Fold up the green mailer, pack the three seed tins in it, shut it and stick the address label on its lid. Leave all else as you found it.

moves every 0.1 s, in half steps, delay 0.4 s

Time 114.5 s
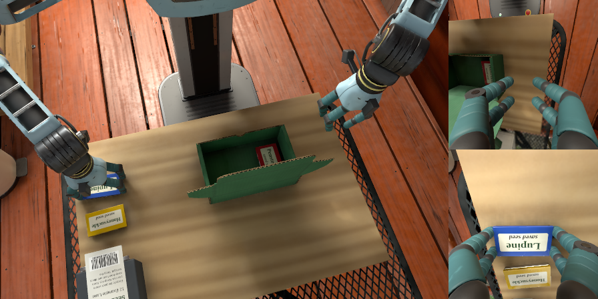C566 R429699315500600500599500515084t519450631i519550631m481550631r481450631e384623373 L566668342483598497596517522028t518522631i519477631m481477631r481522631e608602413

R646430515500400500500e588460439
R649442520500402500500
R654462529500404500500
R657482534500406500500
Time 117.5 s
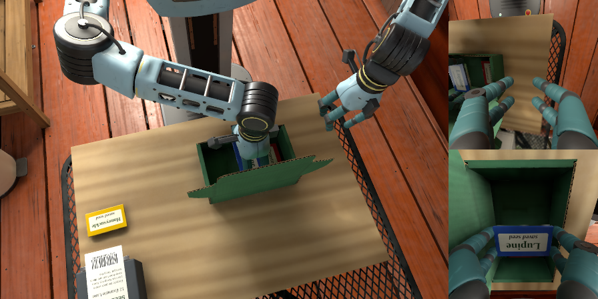C566 R518686326500600500477500597084t519450631i519550631m481550631r481450631e445617349 L566668342483598497596517522028t518522631i519477631m481477631r481522631e608602413

R499524503
hold
hold
hold
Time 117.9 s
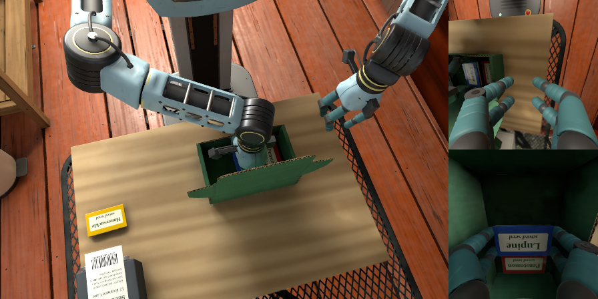C566 R518696326500600500477500597084t519450631i519550631m481550631r481450631e447623349 L566668342483598497596517522028t518522631i519477631m481477631r481522631e608602413

R498498501
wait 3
R498500501t500510501i500485501m500485501r500514501
Rt500502500i500498500m500498500r500502500
Rt500498500i500502500m500502500r500498500
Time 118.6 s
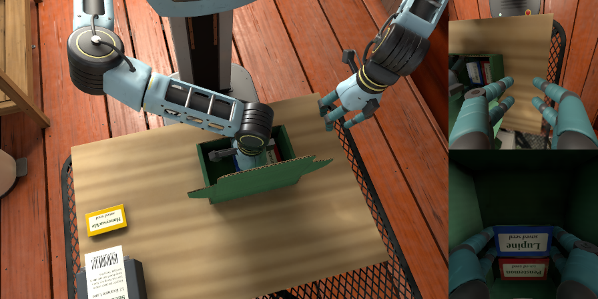C566 R518699326500600500477500597084t519450631i519550631m481550631r481450631e447624349 L566668342483598497596517522028t518522631i519477631m481477631r481522631e608602413

Rt500497500i500503500m500503500r500497500
hold
hold
Rt500499500
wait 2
R498498501
R496488502
R497462504i500501500m500501500
R496436505m500499500
R494418506i500499500m500499500r500501500
R480414506
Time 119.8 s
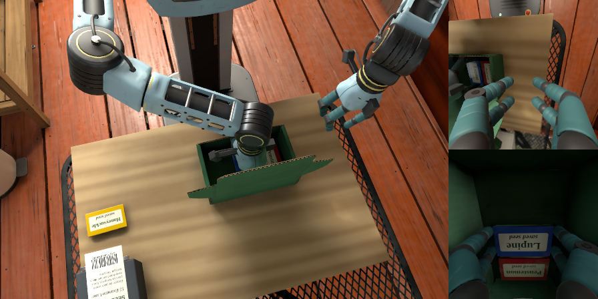C566 R518699326500600500477500597091t519446631i519554631m481554631r481446631e447624348 L566668342483598497596517522028t518522631i519477631m481477631r481522631e608602413

R459416504t500501500
R430424501
R394440493
R364460484501516502500
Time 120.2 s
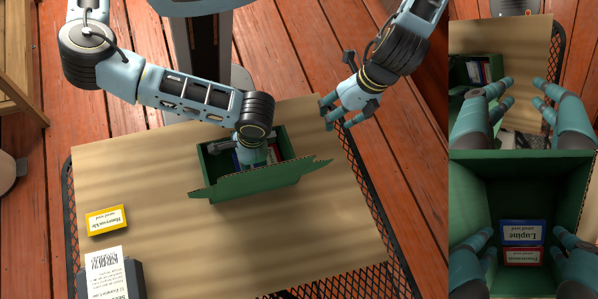C566 R517689326500600499477501597091t519446631i519554631m481553631r481447631e445620349 L566668342483598497596517522028t518522631i519477631m481477631r481522631e608602413

R341484474503554501500
R330500466503592501500
R325508462503618501500e370504542
R329512455503624501500e385506548
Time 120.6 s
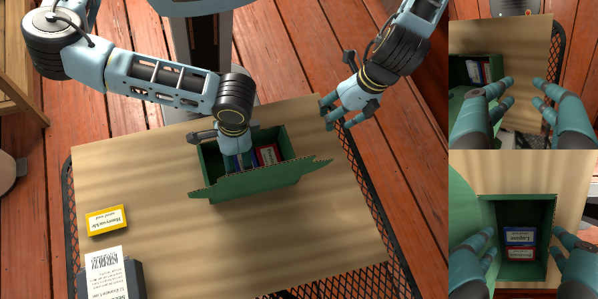C566 R505677326501600499477501597090t519447631i519553631m481553631r481447631e435613349 L566668342483598497596518522028t518522631i519477631m481477631r481522631e608602413

R338518444503618501500e408510545
R349522429501606502500
R358528413501596502500
R367532403501590502500
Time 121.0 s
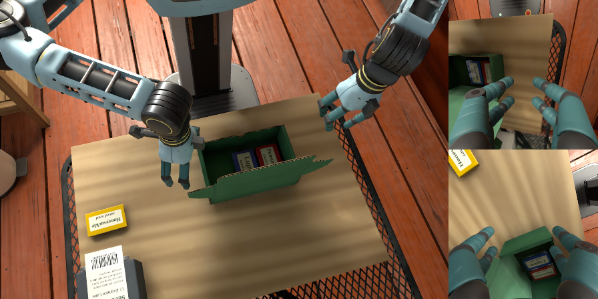C566 R477677320501600499528500596090t519447631i519553631m481553631r481447631e412613354 L566668342483598497596518522028t518522631i519477631m481477631r481522631e608602413

R368534398501588502500
R384530410499576503500
R423520441498550501500
R463510472496524502500
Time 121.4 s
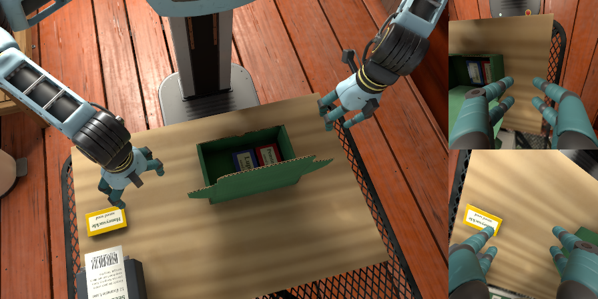C566 R453680308501600500578499563090t519447631i519553631m481553631r481447631e398615361 L566668342483598497596517522028t518522631i519477631m481477631r481522631e608602413

hold
hold
hold
hold
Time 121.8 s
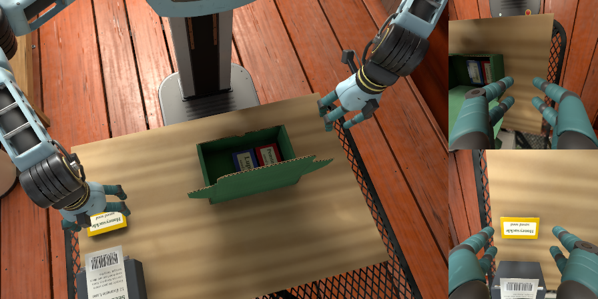C566 R435685295501600501596499529090t519447631i519553631m481553631r481447631e398618361 L566668342483598497596517522028t518522631i519477631m481477631r481522631e608602413

hold
hold
R502498504
hold
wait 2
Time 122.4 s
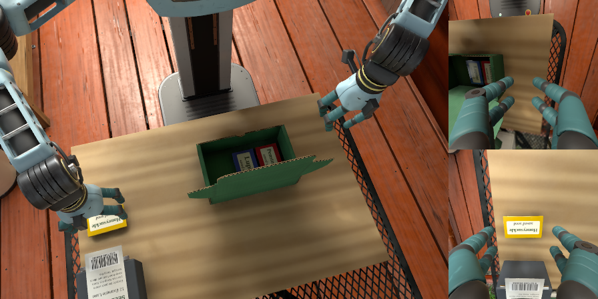C566 R435685294500600500596500527090t519447631i519553631m481553631r481447631e397619361 L566668342483598497596517522028t518522631i519477631m481477631r481522631e608602413

R501528502t500494500i500506500m500506500r500494500
R501554502500502500500
R501568502
R501562502
R499552503500500500500
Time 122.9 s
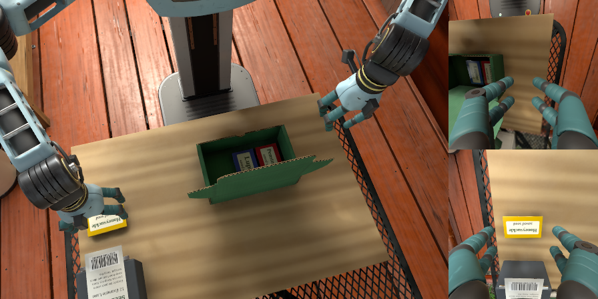C566 R435685294500600500596500527090t519447631i519553631m481553631r481447631e397619361 L566668342483598497596517522028t518522631i519477631m481477631r481522631e608602413

R499540503500500500500
R500526504
R501512502
hold
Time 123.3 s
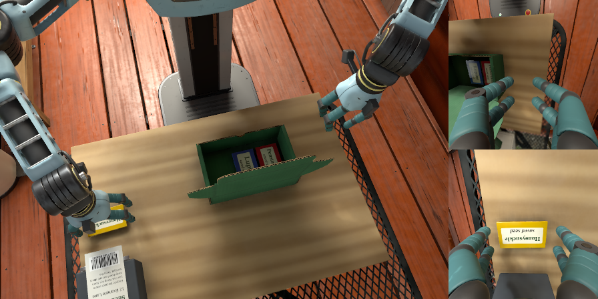C566 R435696294500600500597500526101t519441631i519559631m481559631r481441631e399622360 L566668342483598497596517522028t518522631i519477631m481477631r481522631e608602413

hold
hold
Rt500506500i500494500m500494500r500506500
hold
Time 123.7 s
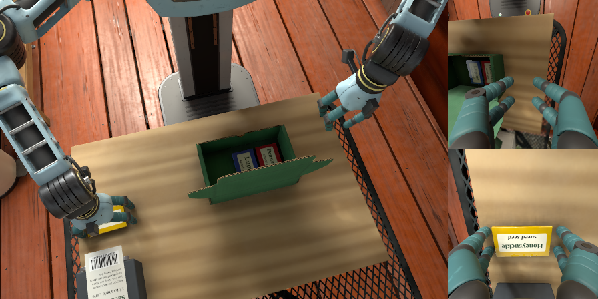C566 R435700294500600500597500526102t519441631i519559631m481559631r481441631e399624359 L566668342483598497596517522028t518522631i519477631m481477631r481522631e608602413

R499502503t500506500i500494500m500494500r500506500
Rt500506500i500494500m500494500r500506500
Rt500506500i500494500m500494500r500506500
Rt500507500i500494500m500494500r500506500
Rt500503501i500497501m500497501r500503501
Rt500508501i500489501m500489501r500510501
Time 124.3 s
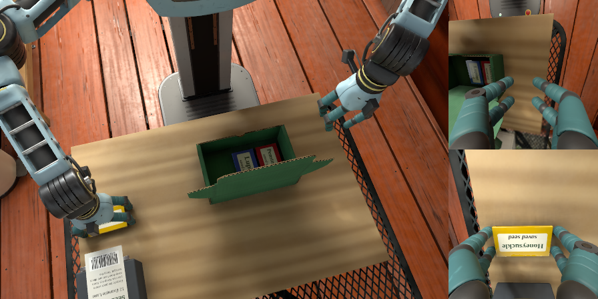C566 R435700294500600500597500526091t519447631i519554631m481554631r481446631e399624359 L566668342483598497596517522028t518522631i519477631m481477631r481522631e608602413

Rt500513501i500480501m500480501r500519501
Rt500517500i500474500m500475500r500524500
Ri500475500
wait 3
R500504500
hold
R501494502
R499472503e502482499
R520452516500486500500e497474504
R556436545500460500500
R591430572500438500500
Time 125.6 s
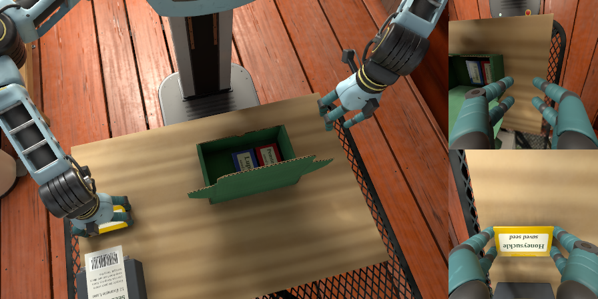C566 R435700294500600500597500526084t519451631i519551631m481551631r481450631e399624359 L566668343483598497596517522028t518522631i519477631m481477631r481522631e608602413

R610430587500424500500
R616430590500418500500
R619432591501416502500
R627442584503410501500
